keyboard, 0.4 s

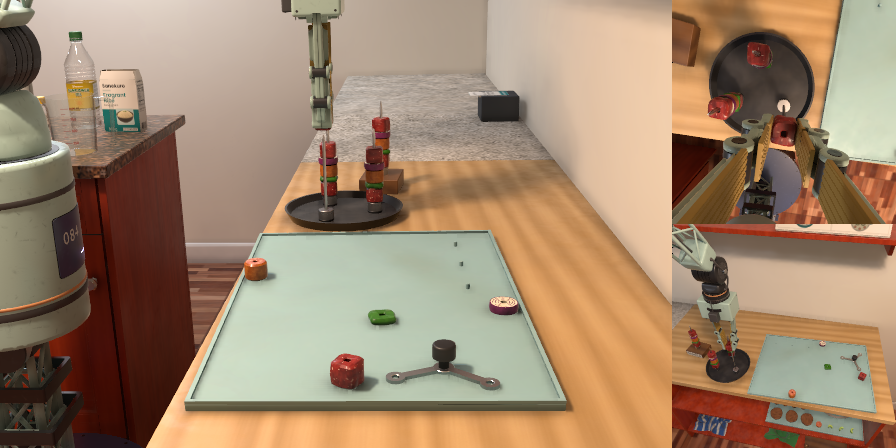R -30 226 1371, 0 100 0, -6 0 -100, 29. Base. Camera 1308, -1 30 95, 100 3 0

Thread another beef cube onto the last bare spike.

> f10 x3
